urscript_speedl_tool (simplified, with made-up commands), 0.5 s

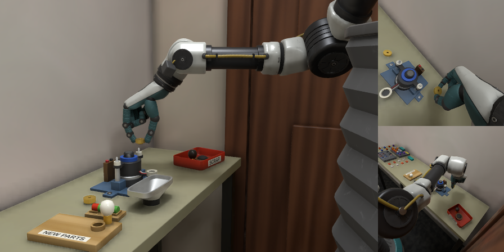R -116 195 902, 0 100 1, -99 0 13, 9, tips 16 30 124, 16 63 125, 7 45 62, -10 43 56, -22 42 51. Base. Camera 284, 0 18 98, 100 0 0

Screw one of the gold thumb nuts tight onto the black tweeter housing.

speedl(in_tool([0.088, -0.014, -0.016, 0.00, 0.00, -0.72]), a=5)
rq_move(255)
set_thumb([0.000, 0.000, 0.000])
set_index([0.000, 0.000, 0.000])
set_middle([0.000, 0.000, 0.000])
set_ring([0.000, 0.000, 0.000])
set_little([0.000, 0.000, 0.000])
set_base([0.000, 0.000, 0.000])
